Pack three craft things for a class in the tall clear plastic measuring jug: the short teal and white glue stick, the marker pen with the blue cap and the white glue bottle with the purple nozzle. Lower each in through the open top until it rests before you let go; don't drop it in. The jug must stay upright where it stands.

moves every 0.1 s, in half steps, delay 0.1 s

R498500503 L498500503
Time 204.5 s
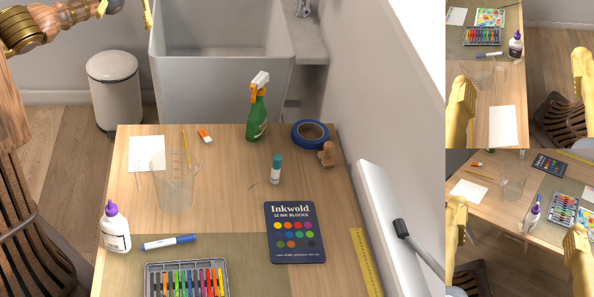C543 R394664438580549533532511406100e280638388 L448656523497549413406468485100e417686612

L508500498502498501500
L525502493504494501495
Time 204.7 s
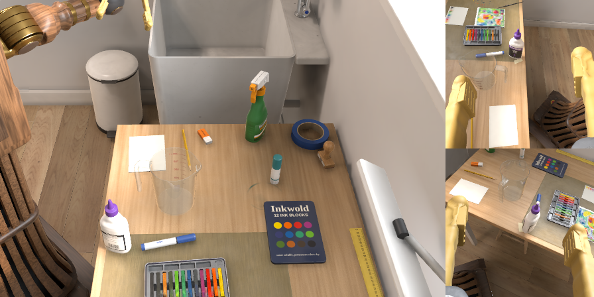C543 R394665438580549533532511406100e280638388 L448656523497549413406468485100e417686612

L550518484509486501500
L572538480512478501496
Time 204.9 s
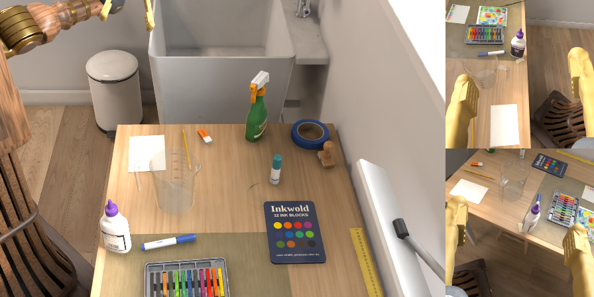C543 R394665438580549533532511406100e280638387 L450657522499551414407468483095e418686612

L592560476515472503500
L602572476518468503497
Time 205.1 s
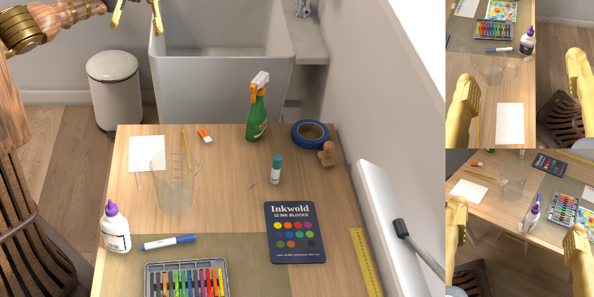C543 R394665438580549533532511406100e280638387 L457660520504554416408468475091e419684611

L606578473518468503500
L607580475519466501496
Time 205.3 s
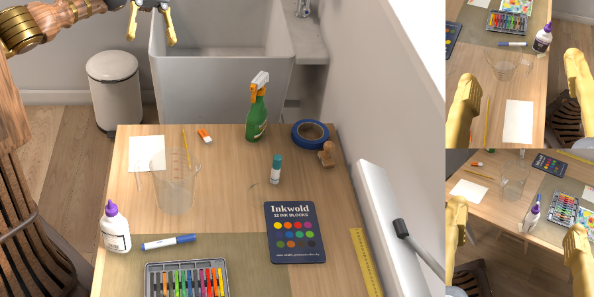C543 R394665438580549533532511406100e280638387 L466667517511558420412469465088e420682610

L607580475519466501500
L607582475520466502496
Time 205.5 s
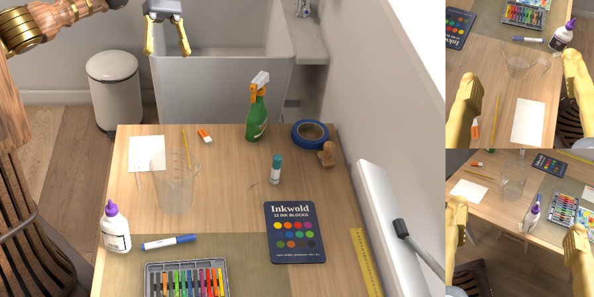C543 R394665438580549533532511406100e280638388 L476674515518563424415471455084e422680609

L606582476519466504500
L605584475519466504496
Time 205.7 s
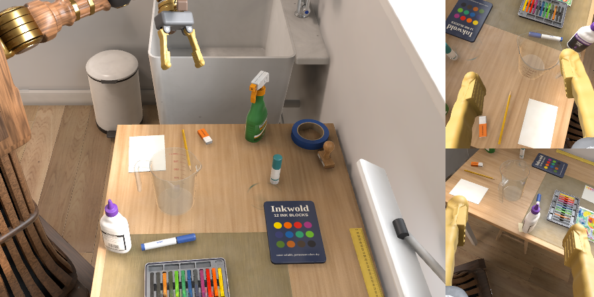C543 R394664438580549533532511406100e280638388 L485681512524567430421473446080e425677606

L604584477519466501500
L602586476519466501496
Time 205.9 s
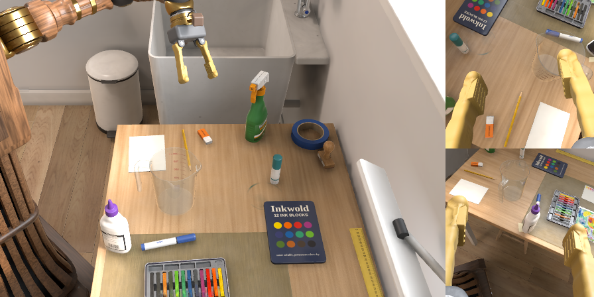C543 R394665438580549533532511406100e280638388 L492686511528571435425474439076e429674603

L601588477519466501500
L600588479519466501497
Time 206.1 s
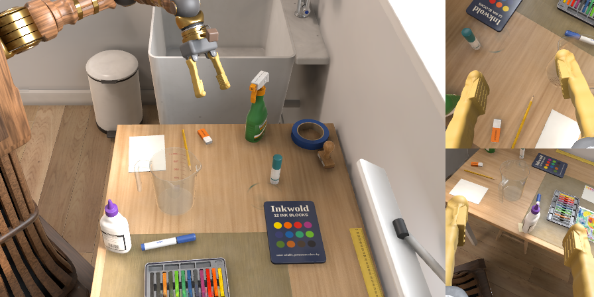C543 R394664438580549533532511406100e280638388 L503696508535575444433478429072e432671599

L598590478519466501500
L595590478519466501496
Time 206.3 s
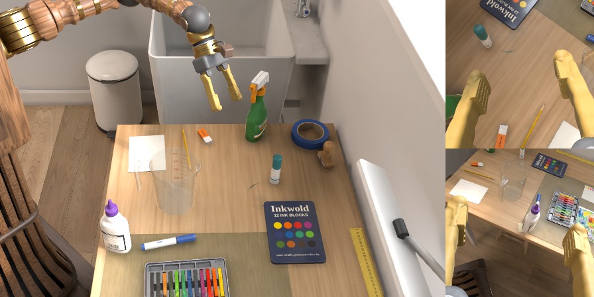C543 R394665438580549533532511406100e280638388 L512704506539579452441482422069e437668593

L592590479519466501500e565492360
L591592480519466501497e560502347
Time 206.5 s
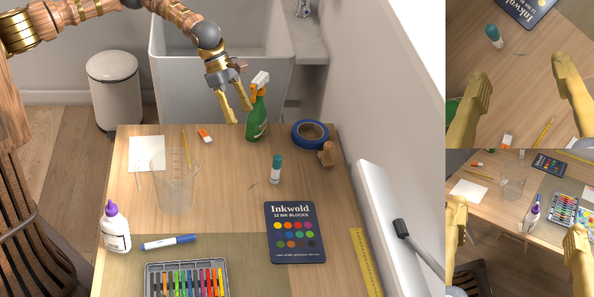C543 R394664438580549533532511406100e280638388 L521712503543582461449486415065e441665585

L587590480519466501500e554518333
L584588480519468501500
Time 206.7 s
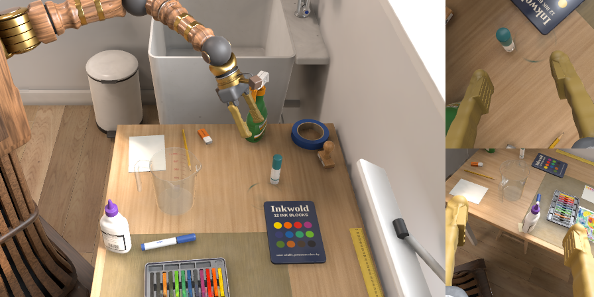C543 R394665438580549533532511406100e280638388 L529720502545584470457491410062e445665575

L569572484516472501500
L550558488512478501500
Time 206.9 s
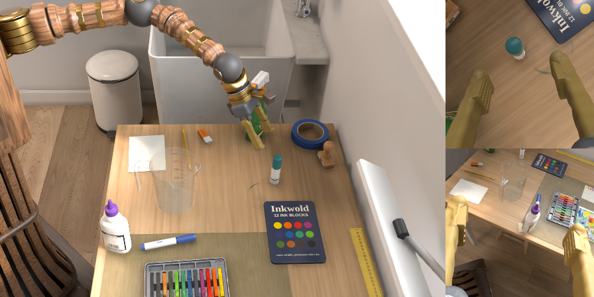C543 R394664438580549533532511406100e280638388 L535725500546586477464495407062e449666564

L526534494507486500500
L508516498504492498497
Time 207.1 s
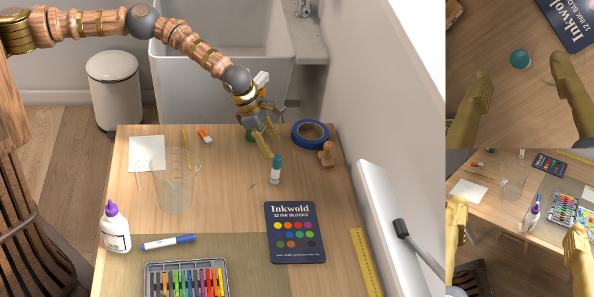C543 R394665438580549533532511406100e280638388 L542732499547587485472499404062e451669553

hold
hold
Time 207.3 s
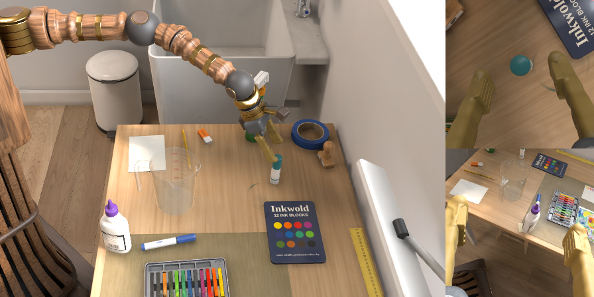C543 R394665438580549533532511406100e280638388 L543734498547587487473500404059e451671548

hold
hold
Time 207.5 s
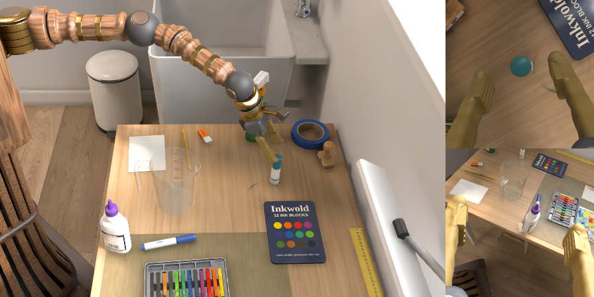C543 R394664438580549533532511406100e280638388 L543734498548587487474500403059e451671548

hold
hold
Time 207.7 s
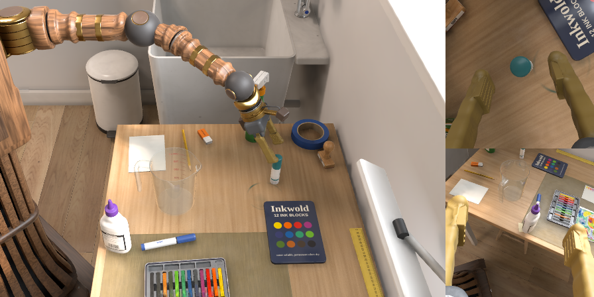C543 R394665438580549533532511406100e280638388 L543734498548587487474500403059e451671548

hold
L488494506
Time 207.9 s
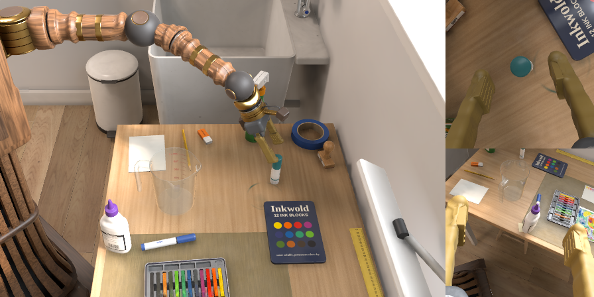C543 R394665438580549533532511406100e280638388 L543734498548587487474500403059e451671548

L487492505
hold
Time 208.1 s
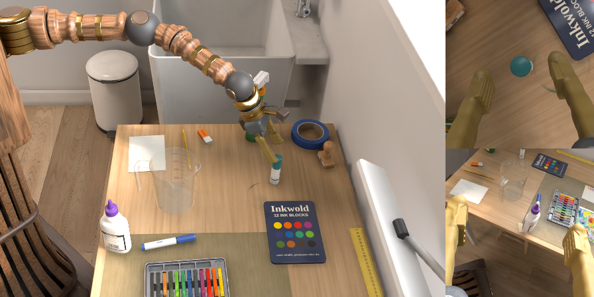C543 R394665438580549533532511406100e280638388 L543734498548587487474500403059e451671548

L489494505
hold
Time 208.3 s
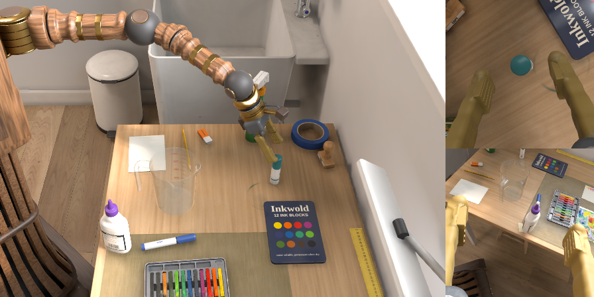C543 R394665438580549533532511406100e280638388 L543734498548587487474500403059e451671548

hold
L489498505
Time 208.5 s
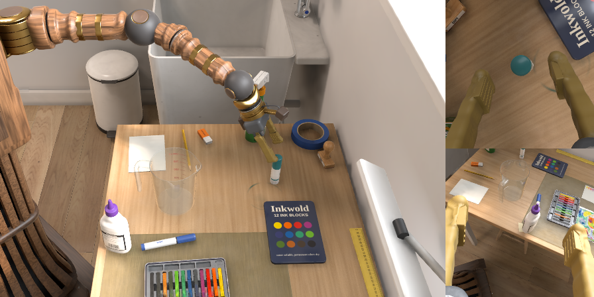C543 R394665438580549533532511406100e280638388 L543734498548587487474500403059e451671548

L492506504
L496518502
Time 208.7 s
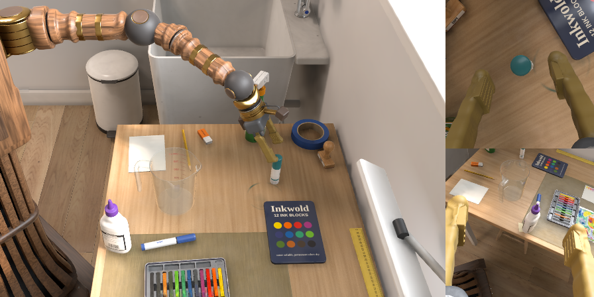C543 R394665438580549533532511406100e280638388 L543734498548587487474500403059e451671548

L497528501
L497534501
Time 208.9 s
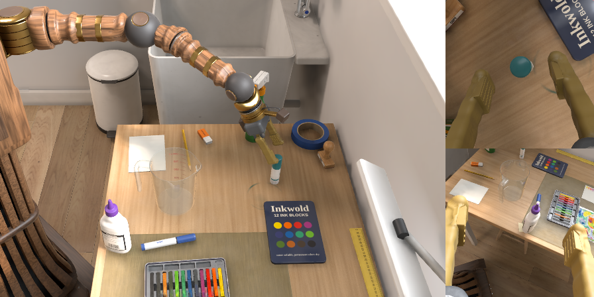C543 R394664438580549533532511406100e280638388 L544736498548587487474500403059e451672547

L496530502500500500500
L495524504
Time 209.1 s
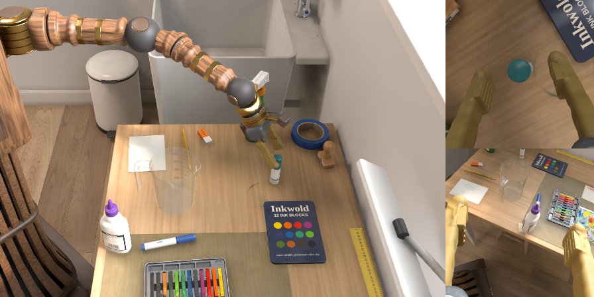C543 R394665438580549533532511406100e280638388 L544738498548587487474500403059e451674545

hold
L487502505
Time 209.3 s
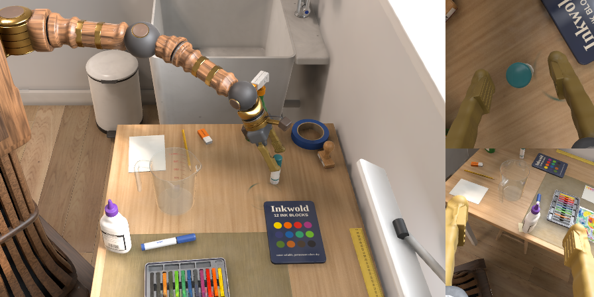C543 R394665438580549533532511406100e280638388 L546742497547587487474500403059e451676542

hold
hold
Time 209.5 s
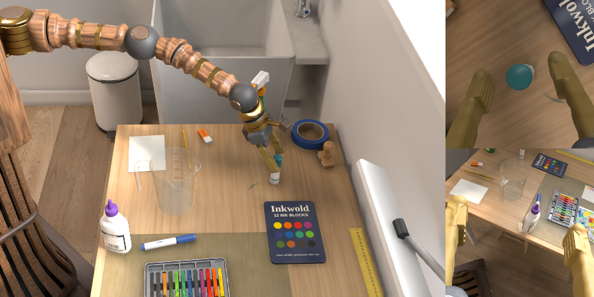C543 R394665438580549533532511406100e280638388 L546742497547587487474500403059e451677542

hold
L484494506501500498460
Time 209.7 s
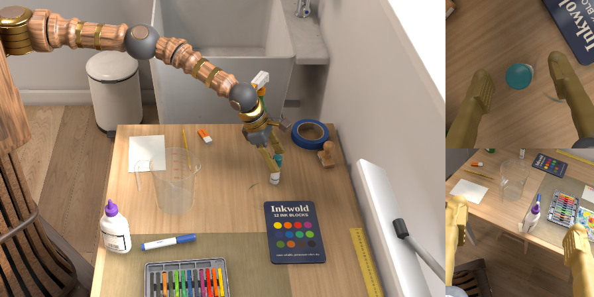C543 R394664438580549533532511406100e280638388 L546742497547587487474500403059e451677542

L484494506501500498460
L484494506500500500460
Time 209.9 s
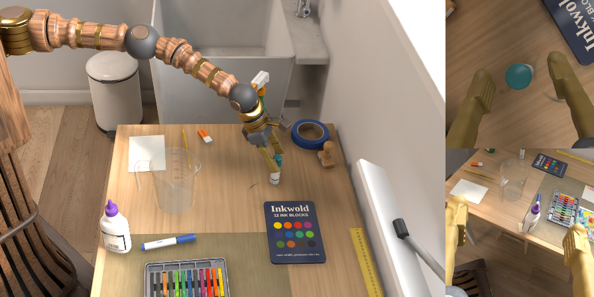C543 R394665438580549533532511406100e280638388 L546742497548587487474500403052e451677542

L485494507500500500460
L484494506500500500476
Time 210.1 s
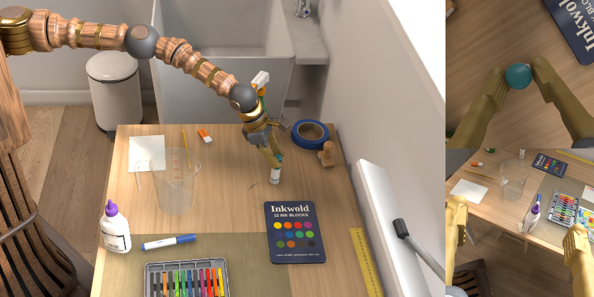C543 R394665438580549533532511406100e280638388 L546742497547587487474500403024e451677542

hold
L482492505
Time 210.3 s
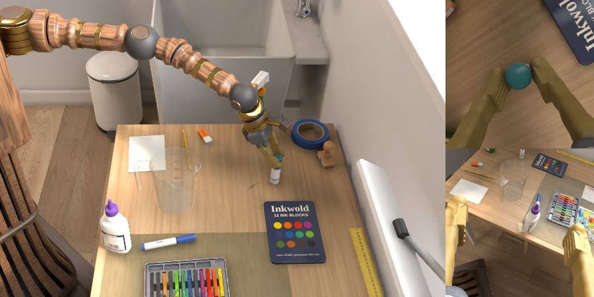C543 R394665438580549533532511406100e280638388 L546742497547587487474500403023e451677541

L481476506
L475458505
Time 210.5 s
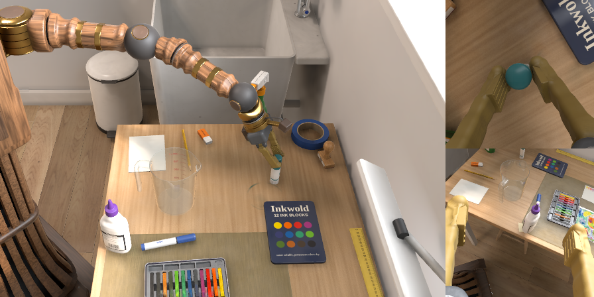C543 R394665438580549533532511406100e280638388 L546742497547587487474500403023e451677542

L461436500501502498500
L442420492501504498500
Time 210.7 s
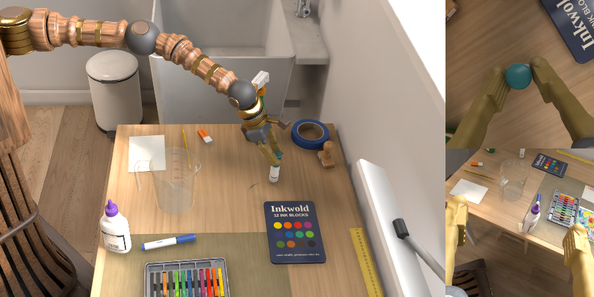C543 R394665438580549533532511406100e280638388 L544739497547587487474500403023e451675544

L425408482502508501500
L414402477502508504500
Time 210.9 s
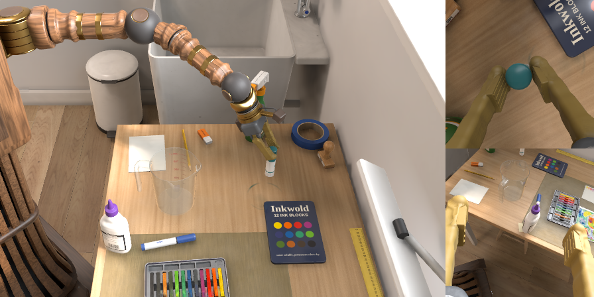C543 R394665438580549534532511406100e280638388 L540732496548587487472500404023e451670549

L408400471502510504500
L405402469502508504500
